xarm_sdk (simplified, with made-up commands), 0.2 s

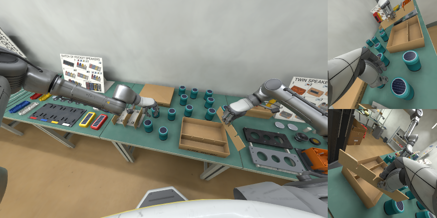R 450 -426 143, -1 15 -99, -5 99 15, 0, tips 17 44 134, 25 59 136, 7 58 135, -11 44 63. L 574 2 125, 2 -7 -100, -24 97 -7, 17, tips 16 -34 134, 25 -67 136, 7 -67 135, -11 -43 71. Base. Camera 134 -13 658, 66 -9 -74, -14 -99 0
right.set_servo_cartesian([449.7, -425.8, 143.3, 171.4, -0.1, -177.4])
right.set_gripper_position(0)
right.move_thumb(17.5, 44.4, 134.5)
right.move_index(25.3, 58.9, 135.5)
right.move_middle(7.5, 58.0, 134.9)
right.move_ring(-11.0, 44.3, 62.9)
left.set_servo_cartesian([574.0, 2.2, 124.9, -175.7, 0.0, -165.8])
left.set_gripper_position(140)
left.move_thumb(15.8, -33.9, 134.2)
left.move_index(25.3, -67.0, 135.6)
left.move_middle(6.9, -67.2, 135.5)
left.move_ring(-10.8, -43.4, 71.2)
base.move(0.0, 0.0, 0.0)

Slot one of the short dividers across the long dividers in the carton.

right.set_servo_cartesian([455.6, -401.4, 147.2, 172.2, 0.0, -167.9])
right.move_thumb(19.2, 61.6, 127.6)
right.move_index(23.4, 50.1, 131.9)
right.move_middle(6.2, 50.5, 131.2)
right.move_ring(-11.0, 45.0, 60.9)
left.set_servo_cartesian([602.9, 45.9, 125.8, -175.5, -0.2, -174.8])
left.set_gripper_position(143)
left.move_thumb(15.5, -33.6, 134.2)
left.move_index(25.3, -67.4, 134.9)
left.move_middle(6.6, -67.4, 134.8)
left.move_ring(-10.8, -43.2, 70.4)
